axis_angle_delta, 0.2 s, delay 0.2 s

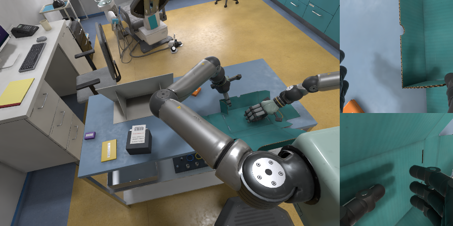R 492 -5 33, 1 74 -67, -3 67 74, 32, tips 0 -24 143, 23 26 146, 0 25 147, -23 26 147. L 631 95 134, 28 -40 -87, -94 6 -33, 126, tips 0 75 145, 23 -74 147, 0 -74 147, -23 -74 147. Base. Camera -44 410 893, 62 1 -78, -14 -98 -13

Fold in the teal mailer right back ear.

right position: -0.3 -0.4 -1.7; rotation: -0.24 0.95 -0.21 1.0; gripper: 7.1; thumb: 0.0 -3.9 0.1; index: 0.0 0.1 0.0; middle: 0.0 -0.1 0.0; ring: 0.0 -0.1 0.0
left position: -7.1 3.1 1.3; rotation: -0.61 -0.75 -0.25 6.9; thumb: 0.0 0.1 0.0; index: 0.0 0.1 0.0; middle: 0.0 0.0 -0.1; ring: 0.0 0.0 0.0
base: 0.0 0.0 0.0
